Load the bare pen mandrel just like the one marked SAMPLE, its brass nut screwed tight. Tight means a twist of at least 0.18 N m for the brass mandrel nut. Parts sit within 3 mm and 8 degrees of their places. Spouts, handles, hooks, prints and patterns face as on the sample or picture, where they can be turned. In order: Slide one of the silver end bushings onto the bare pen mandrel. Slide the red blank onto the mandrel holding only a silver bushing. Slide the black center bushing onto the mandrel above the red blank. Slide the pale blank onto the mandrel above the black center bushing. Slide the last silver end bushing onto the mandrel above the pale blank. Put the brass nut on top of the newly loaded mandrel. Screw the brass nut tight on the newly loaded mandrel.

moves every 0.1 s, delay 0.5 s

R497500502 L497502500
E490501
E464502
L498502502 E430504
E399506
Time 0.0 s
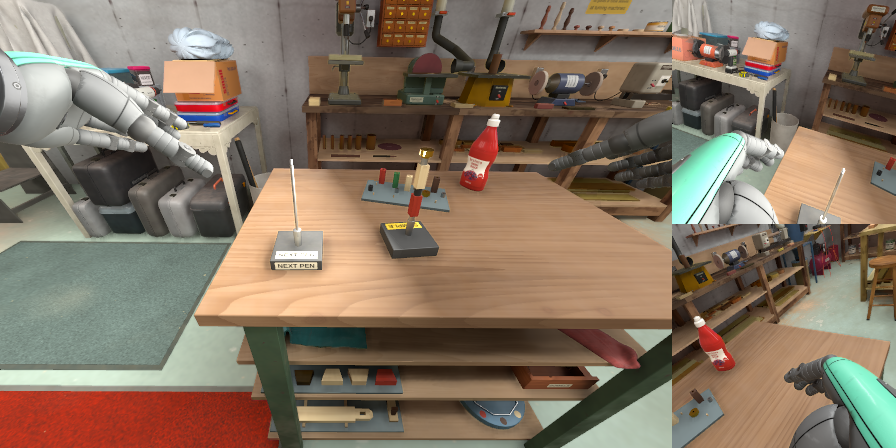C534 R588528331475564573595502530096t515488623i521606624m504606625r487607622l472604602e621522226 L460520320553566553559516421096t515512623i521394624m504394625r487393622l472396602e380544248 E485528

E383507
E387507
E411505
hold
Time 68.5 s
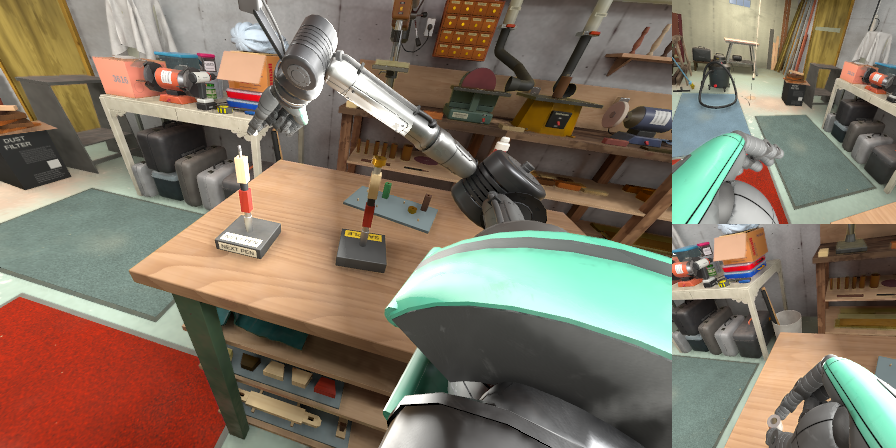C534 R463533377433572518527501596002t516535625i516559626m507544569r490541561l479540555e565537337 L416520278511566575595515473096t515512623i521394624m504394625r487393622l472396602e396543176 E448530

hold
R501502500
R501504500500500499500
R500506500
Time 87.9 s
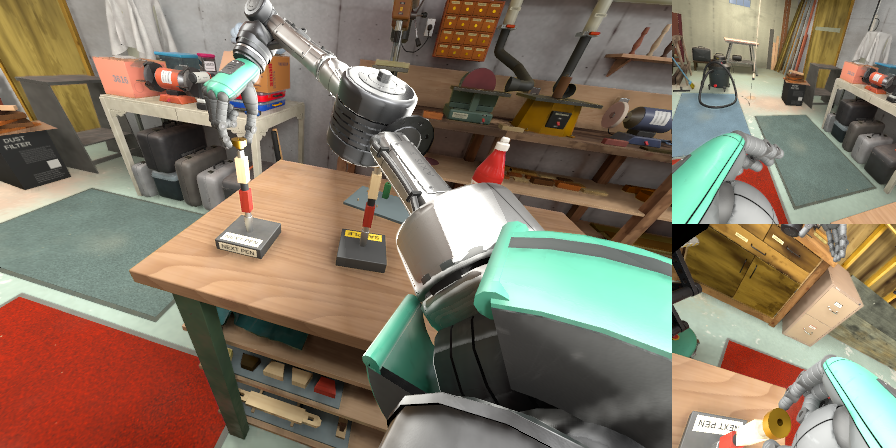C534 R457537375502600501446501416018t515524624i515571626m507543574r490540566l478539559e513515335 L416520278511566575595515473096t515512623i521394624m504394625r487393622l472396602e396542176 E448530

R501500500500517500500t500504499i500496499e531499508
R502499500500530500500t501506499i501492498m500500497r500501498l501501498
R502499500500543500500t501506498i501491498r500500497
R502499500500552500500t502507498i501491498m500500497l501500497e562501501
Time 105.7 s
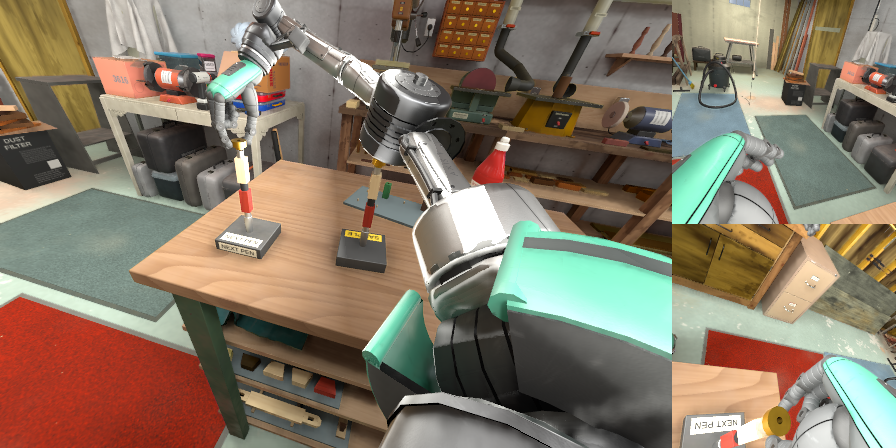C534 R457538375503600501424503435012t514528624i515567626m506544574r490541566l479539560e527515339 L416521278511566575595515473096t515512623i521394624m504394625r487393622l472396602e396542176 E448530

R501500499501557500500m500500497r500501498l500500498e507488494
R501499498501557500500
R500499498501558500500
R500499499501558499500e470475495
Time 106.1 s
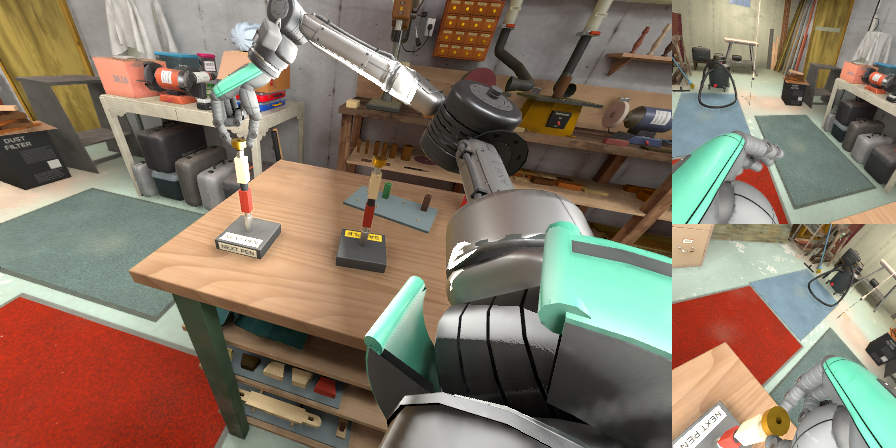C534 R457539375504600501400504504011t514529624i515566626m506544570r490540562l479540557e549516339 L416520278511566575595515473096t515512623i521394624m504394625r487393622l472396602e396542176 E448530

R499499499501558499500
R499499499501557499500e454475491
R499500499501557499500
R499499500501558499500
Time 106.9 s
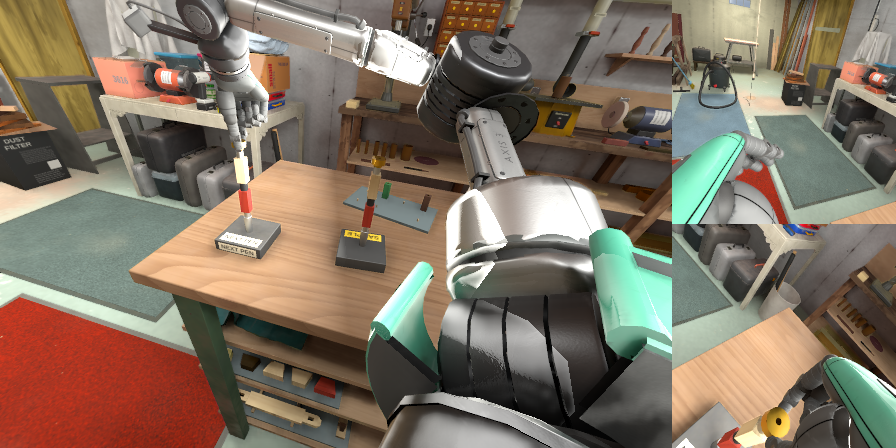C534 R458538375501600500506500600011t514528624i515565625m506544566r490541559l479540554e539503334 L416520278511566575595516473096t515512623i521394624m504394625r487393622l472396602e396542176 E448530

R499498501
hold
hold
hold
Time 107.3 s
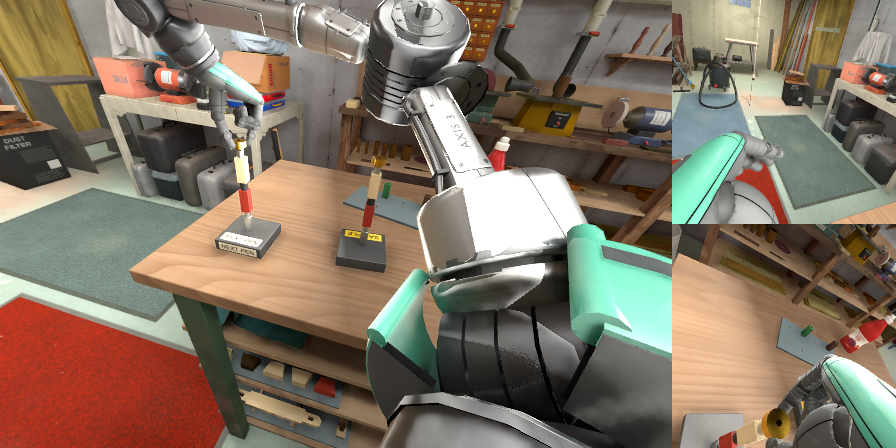C534 R458538375501600500574499567012t513527625i515565625m506544566r490541559l479540554e518499329 L416520278511566575595516473096t515512623i521394624m504394625r487393622l472396602e396542176 E448530

Rt502505499i500496499
R499499501500498500500t500501500i500499500
R500499501500493500500t500499500i500501500
R500499501500485500500t500498500i500502500
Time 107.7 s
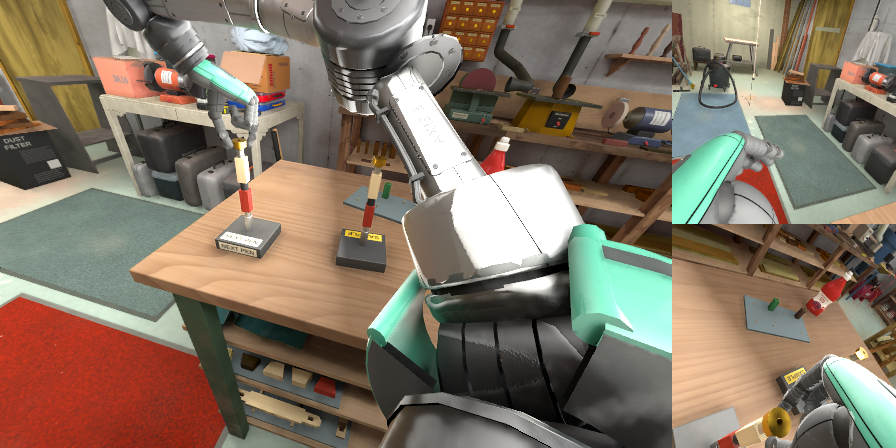C534 R458537374502600501590498544012t514528625i515565626m506544566r490541559l479540554e509497324 L416520278511566575595515473096t515512623i521394624m504394625r487393622l472396602e396542176 E448530

R500499501500469500500t501498500i500502500
R501499500500453500500t501498500i500503500
R502499500499444500500t501496500i500505500m500500502r500500502l500500502e559507520
R502499500499442501500t501497499i500503499m500499504r500499504l500499504e559523525
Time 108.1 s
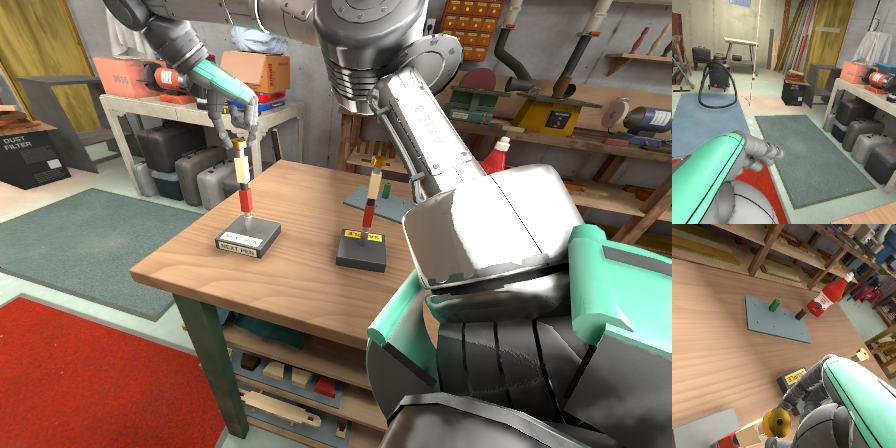C534 R457537374502600501589498546013t513527625i515566626m506544566r490541559l479540554e509497324 L416520278511566575595515473096t515512623i521394624m504394625r487393622l472396602e396542176 E448530

R501500501500443501500t501499499m500498504r500499505
R500500501500443501500m500500505r500499504e549533517
R499499500500442500500m500501504l500500502
R501500501500442500500r499500502
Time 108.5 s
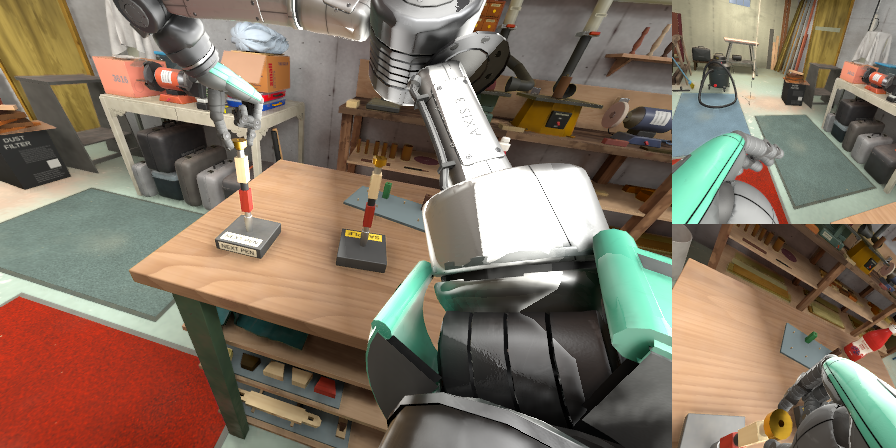C534 R458538375502600501556498583017t514524625i515569626m506544566r490541559l479540554e521494326 L416520278511566575595515473096t515512623i521394624m504394625r487393622l472396602e396542176 E448530

R501500500499442500500i500499500
R500500501499443500500m500500501
R499501501499443500500e503511503
R499501501499442501500
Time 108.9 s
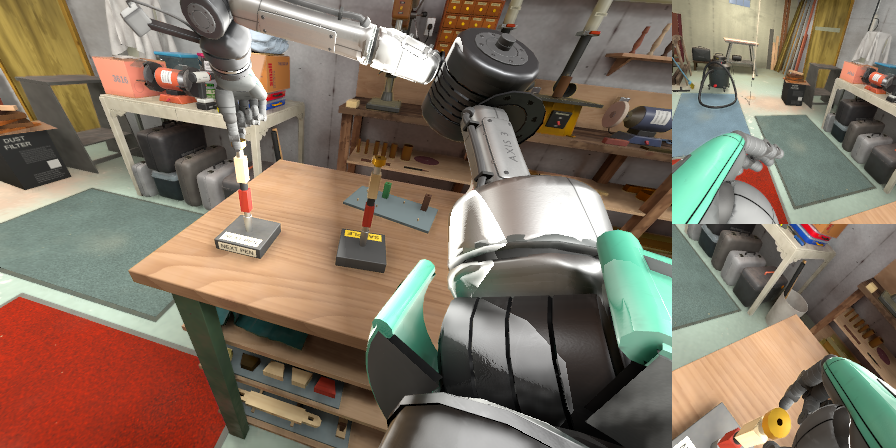C534 R457538375502600500489500599019t515523624i515571625m506542571r491540564l479539558e543504334 L416520278511566575595515473096t515512623i521394624m504394625r487393622l472396602e396542176 E448530

R499500501498442501500l501500501
R499500500499442500500
R498500500499442500500
R498500499499443500500e438494499
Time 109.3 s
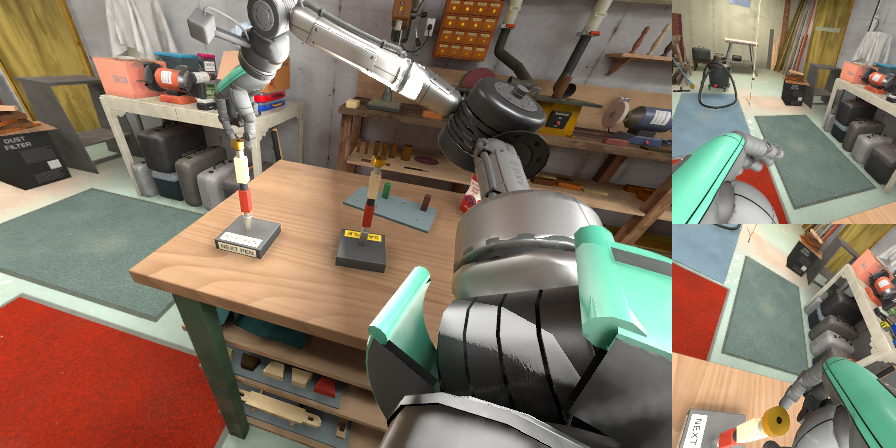C534 R457538375503600501415502552019t515523624i515571625m507543574r490540566l478539559e553515337 L416520278511566575595515473096t515512623i521394624m504394625r487393622l472396602e396542176 E448530

R498500499499452500500
R498500499500461500500
R500500499500471500500
R500500499500484499500
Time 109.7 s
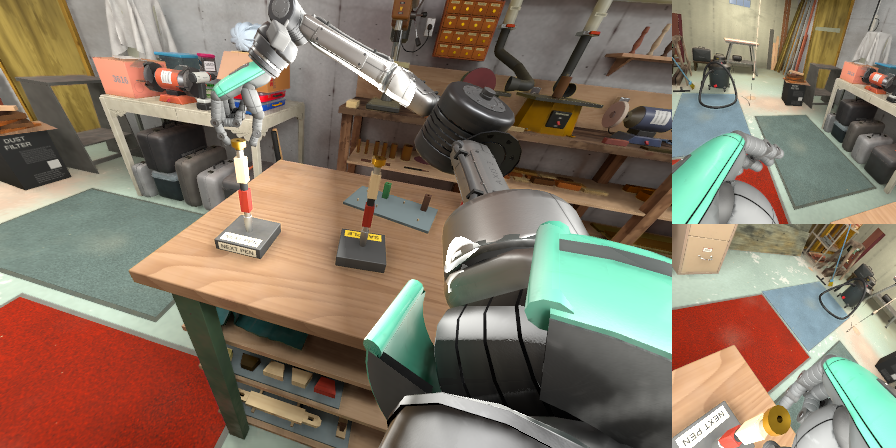C534 R457538375503600501401503484019t515523624i515571625m507543574r490540566l479539560e545516339 L416520278511566575595516473096t515512623i521394624m504394625r487393622l472396602e396542176 E448530

R501500499
hold
hold
Ri500499500
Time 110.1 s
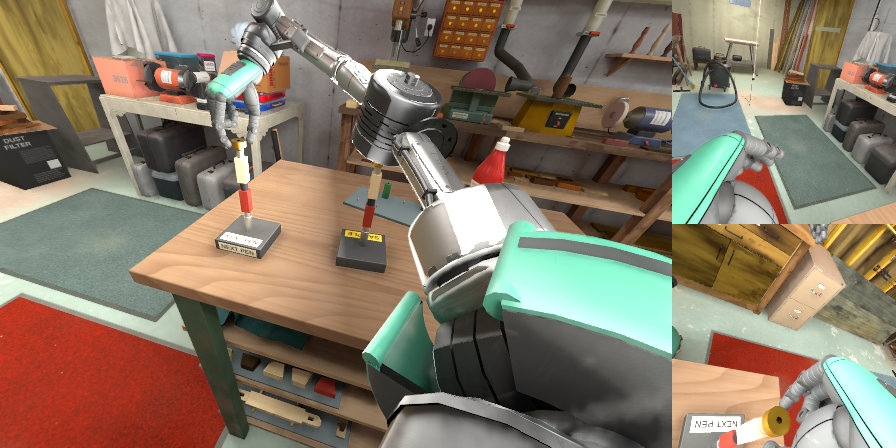C534 R456538375501600501438501422019t515523624i515571625m507543574r490540566l479539560e522515338 L416521278511566575595515473096t515512623i521394624m504394625r487393622l472396602e396542176 E448530

R499500500500501500500t500504500i500496500
R499500500500504500500
R501499500500507500500i500496500
R502499500501512500500t500503500i500496500
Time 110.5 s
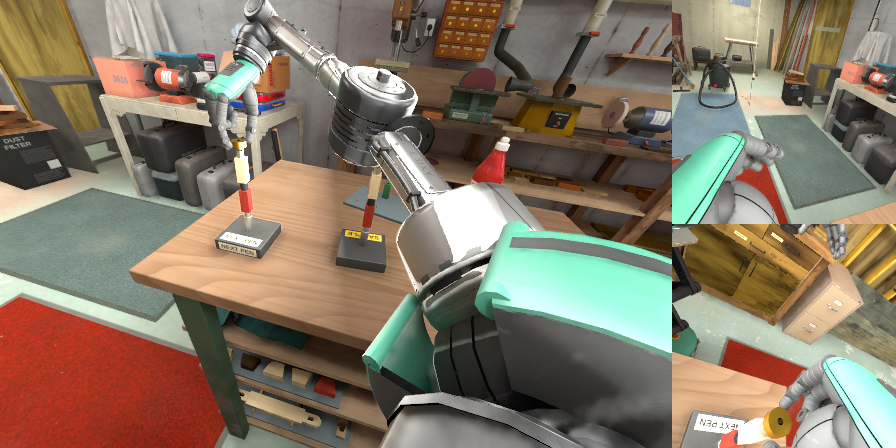C534 R457538375502600501445502417019t515523624i515571625m507543574r490540566l479539560e513515335 L416520278511566575595515473096t515512623i521394624m504394625r487393622l472396602e396542176 E448530

R501499500501517501500t500503500i499500500
R501499501500530501500i500501500e549499508
R502499501500543500500t501500500i500497499
R502500500500552500500t501504499i502491498m500500498r500500498l500500498
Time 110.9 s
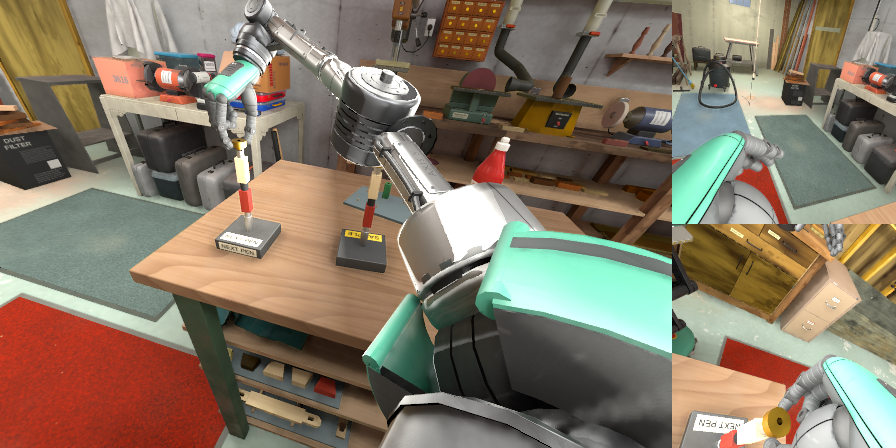C534 R456538375502600501443502418015t515525624i515568625m507543574r490540566l479539560e514515336 L416521278511566575595515473096t515512623i521394624m504394625r487393622l472396602e396542176 E448530

R502499499500556501500i501492498m500500497r500500497
R502499499501557501500i501493499m500500497l500500497
R502499500501557501500m500500497r500500497e533498493
R501500500501557501500m500500497r500500497l501500498
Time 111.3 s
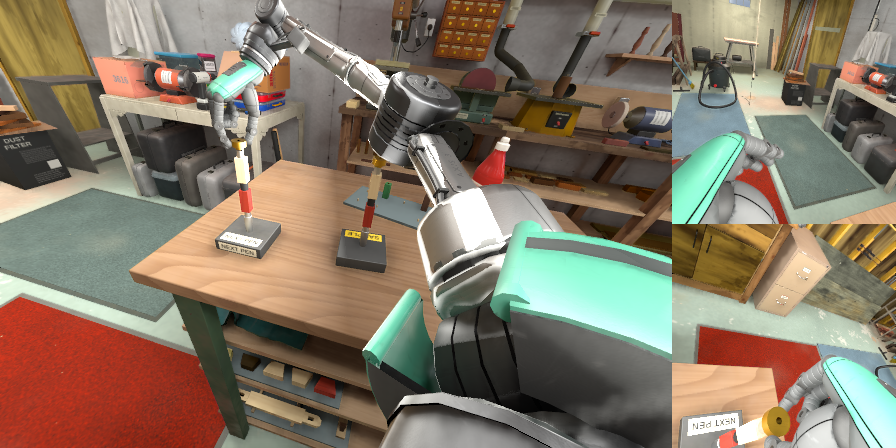C534 R457538375503600501419503441013t515528624i515569626m507543574r490540566l479539560e528515339 L416521278511566575595515473096t515512623i521394624m504394625r487393622l472396602e396542176 E448530

R501500500501557501500m500500497l501501498
R501500499500557500500m500500497r500501498l501501498e493484496
R500500499500557500500r500501498l500501498
R500499500500558500500e471473494
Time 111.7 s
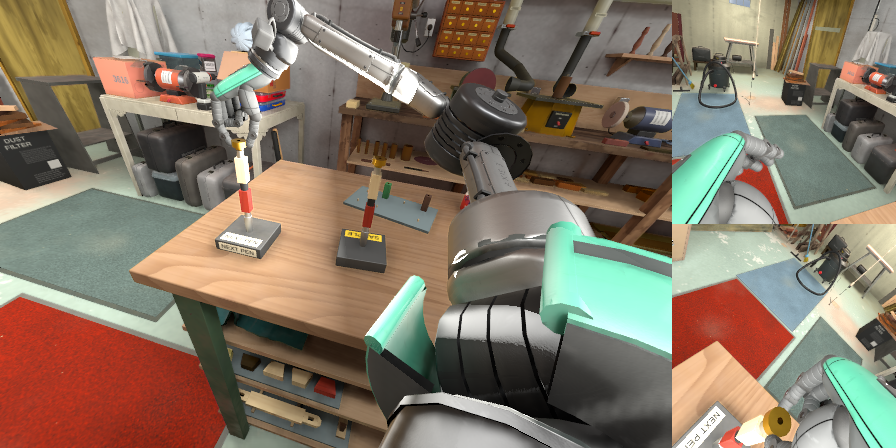C534 R457539375503600501401503514012t515528624i515567625m507544571r490540563l479539557e549517339 L416521278511566575595515473096t515512623i521394624m504394625r487393622l472396602e396542176 E448530

R500500499501557500500
R500499499501557499500
R499500499500557499500e449482490
R498500500500557500500t502506499r500501499
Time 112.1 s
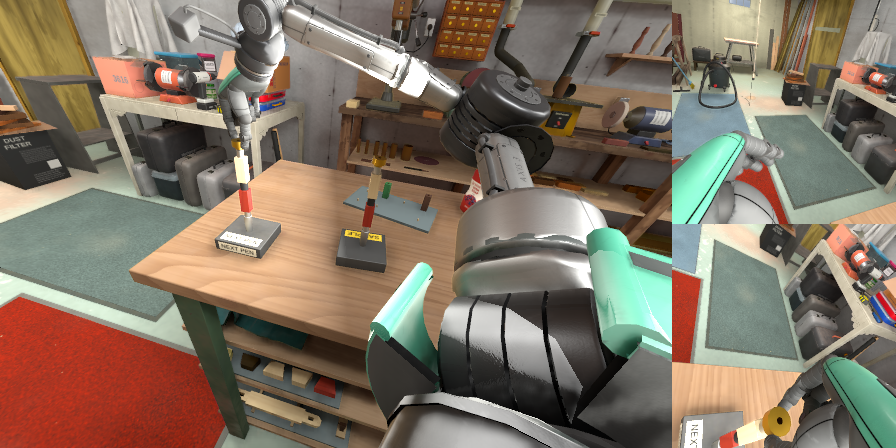C534 R457539375502600500441501581012t515528624i515567626m507544567r490541561l479540555e553513337 L416520278511566575595515473096t515512623i521394624m504394625r487393622l472396602e396542176 E448530

R498500500500557500500
R498501500499553500500t504506499e446494483
R498502500499546500500e449488475
R498500500500530500500e464489478
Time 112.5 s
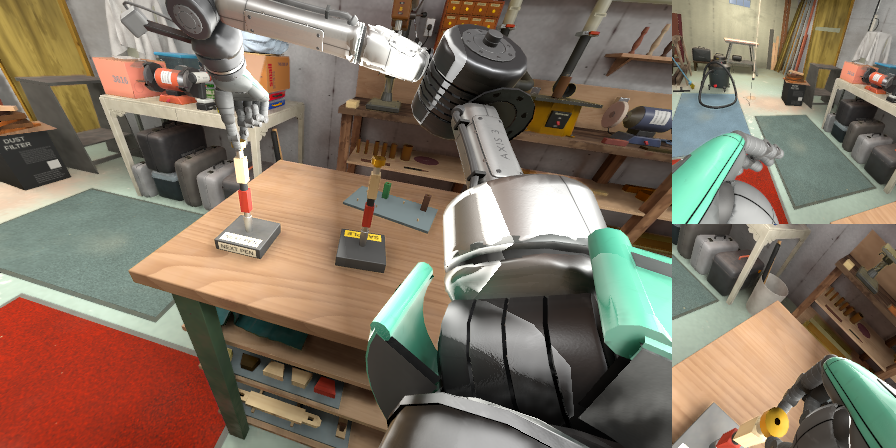C534 R458538375502600501517499599012t514527624i516565625m507544567r490541560l478541554e539503334 L416520278511566575595516473096t515512623i521394624m504394625r487393622l472396602e396542176 E448530

R499499500500513500500
hold
hold
R500501501500500501500
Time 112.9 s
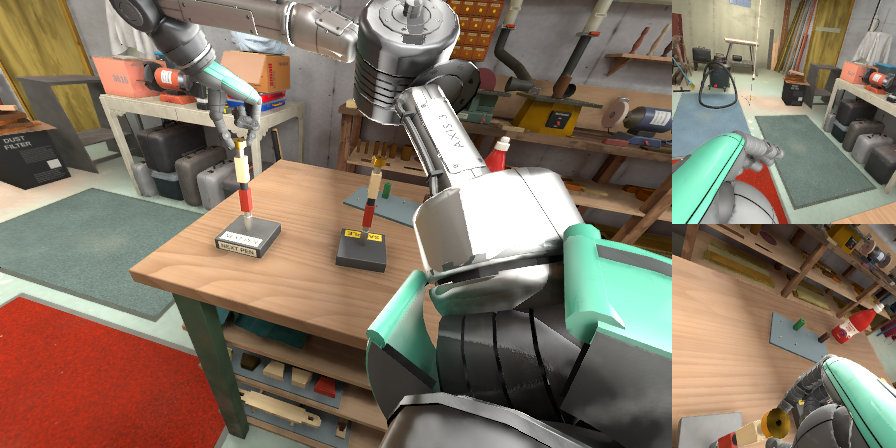C534 R458538375502600501580498560012t513527624i515565625m507544567r490542559l478541554e518500329 L416520278511566575595515473096t515512623i521394624m504394625r487393622l472396602e396542176 E448530

hold
hold
R499500502499499501500t502503499i500497499
R499500502499497500500t500501500i500499500
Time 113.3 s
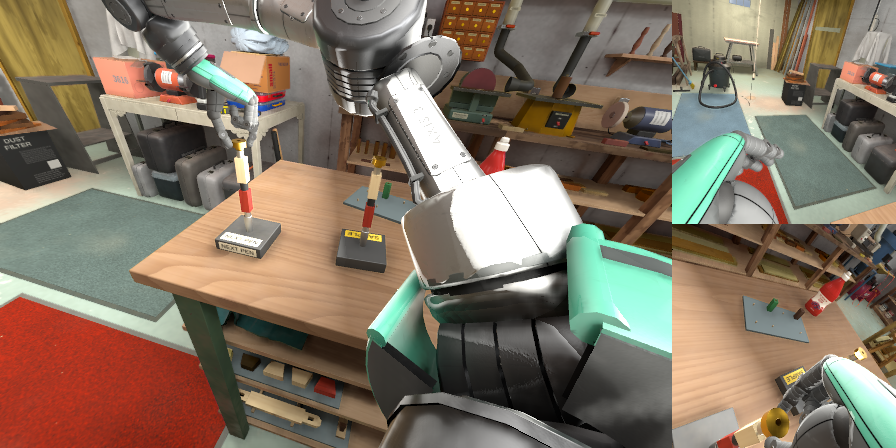C534 R458537374502600501590498544012t514527624i515565625m507544567r490542559l478541554e509497324 L416520278511566575595515473096t515512623i521394624m504394625r487393622l472396602e396542176 E448530

R499500501499492500500t500499500i500501500
R500500501499485500500t500499500i500502500
R500501501499469501500t500498500i500502500
R501501501499453501500t500497500i500503500
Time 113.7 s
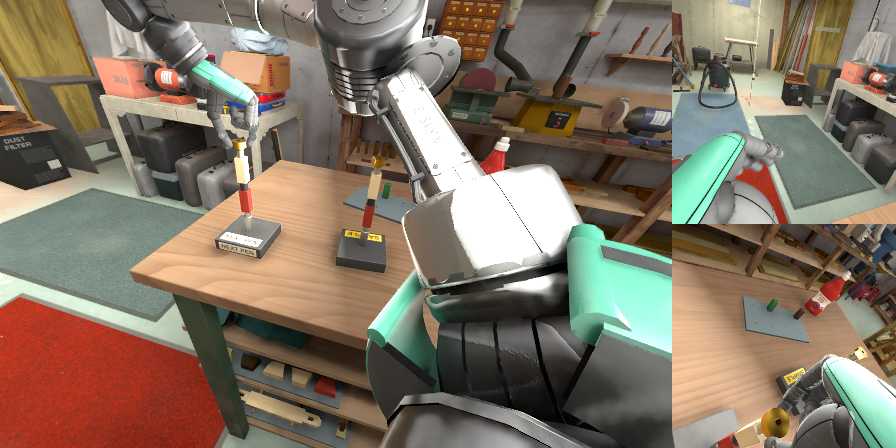C534 R458537374502600502590498544012t514527624i515565625m507544567r490542559l478541554e509497324 L416520278511566575595515473096t515512623i521394624m504394625r487393622l472396602e396542176 E448530

R501499500499444501500e559506519
R501499499500442500500t501499500i500502500m500500503r500500502l500500502e558521523
R501499500500442501500m500500505
R500500501500442501500i500501500m500500506e550533517
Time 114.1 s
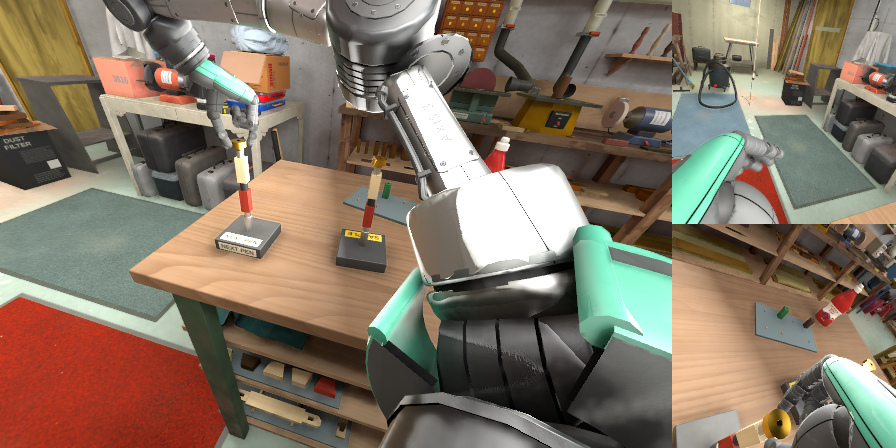C534 R458538375502600501582498557015t514525624i515567625m507544567r490542559l478541554e512496324 L416521278511566575595515473096t515512623i521394624m504394625r487393622l472396602e396542176 E448530

R500499501500443501500m500500502r500500502l500500502
R501500501500443500500m499500502
R501500501499442500500m499500502r500500502
R500500501499442500500r500500502l500500502
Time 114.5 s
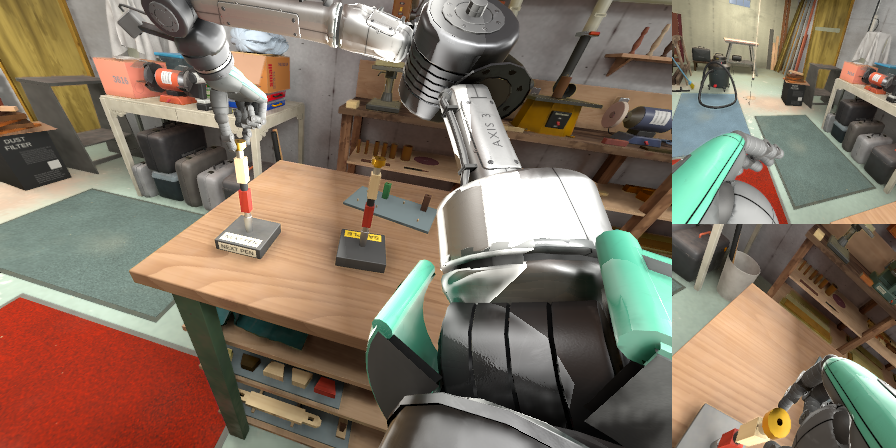C534 R457538375502600501519499598018t514523624i515570626m507543568r490542560l478541555e532498331 L416520278511566575595515473096t515512623i521394624m504394625r487393622l472396602e396542176 E448530

R499501501499442500500r500500502
R498501501499442500500r500500502e490506504
R499500501499442501500l501499501
R499499500499442501500r500499501
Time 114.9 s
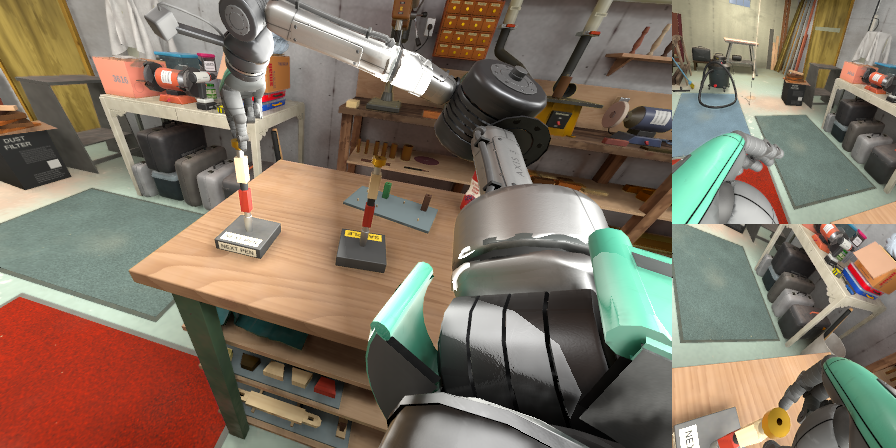C534 R457538375503600501442501582019t515523624i515571626m506543572r490542562l478541557e550510336 L416520278511566575595515473096t515512623i521394624m504394625r487393622l472396602e396542176 E448530

R499500499499442500500r500499501
R498500499499444500500e439494499
R498500499499451500500
R499500500500460500500
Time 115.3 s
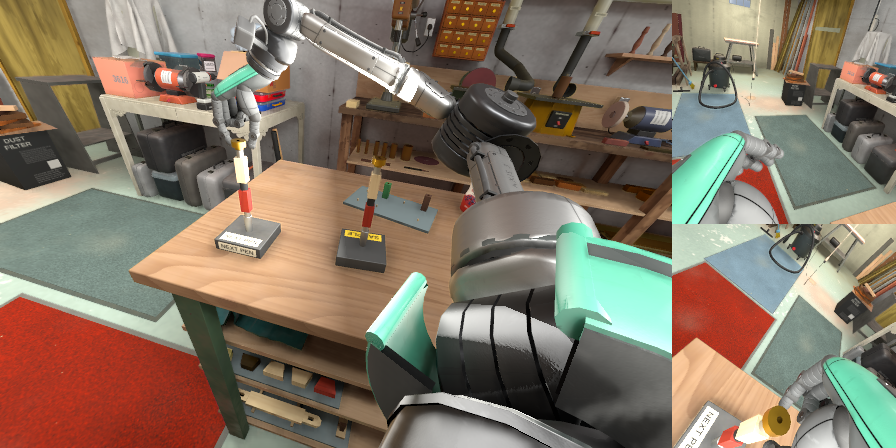C534 R457539375503600501401503514019t515523624i515571626m506543574r490541565l478541558e552516338 L416520278511566575595515473096t515512623i521394624m504394625r487393622l472396602e396542176 E448530

R500501499500471499500
R500500499500485499500
R500500499501495499500
hold
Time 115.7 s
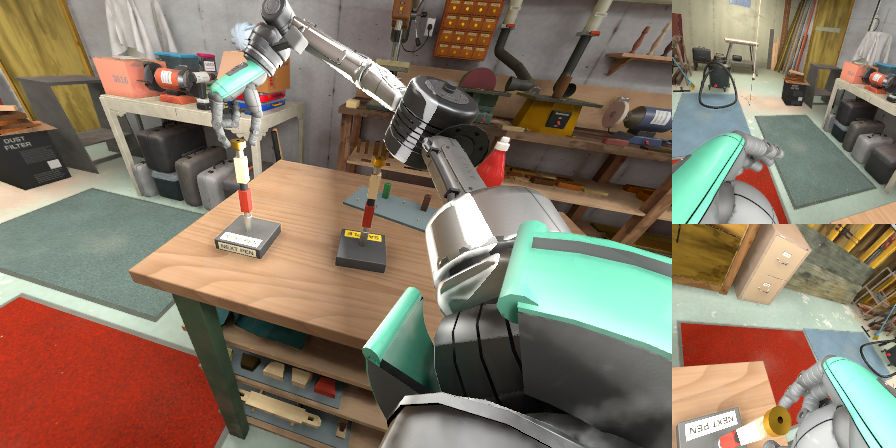C534 R457538375502600501420502440019t515523624i515571626m506543574r490541566l479540559e534516339 L416520278511566575595515473096t515512623i521394624m504394625r487393622l472396602e396542176 E448530

hold
hold
hold
R500499499500501500500t500504500i500494500
